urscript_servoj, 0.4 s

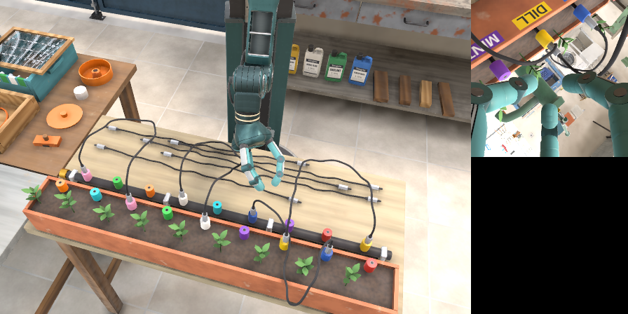R joints 9 13 121 3 -113 -34, 561 -11 210, 82 28 -50, 39 36 85, 30, tips 0 -23 153, 21 12 152, -20 12 152. Torso joints 715. Base. Camera 1106 -77 982, -63 0 -78, 0 100 0
servoj([0.1560, 0.2335, 2.1205, 0.0471, -1.9713, -0.5958])
rq_move(203)
set_thumb([0.000, -0.023, 0.153])
set_index([0.021, 0.012, 0.152])
set_middle([-0.020, 0.012, 0.152])
set_torso([0.715])
set_base([0.000, 0.000, 0.0000])

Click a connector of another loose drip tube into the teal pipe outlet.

servoj([0.3369, -0.0196, 2.3454, 0.4125, -1.9697, -0.1535])
rq_move(204)
set_index([0.020, 0.011, 0.152])
set_middle([-0.020, 0.011, 0.152])
set_base([0.000, 0.000, 0.0005])
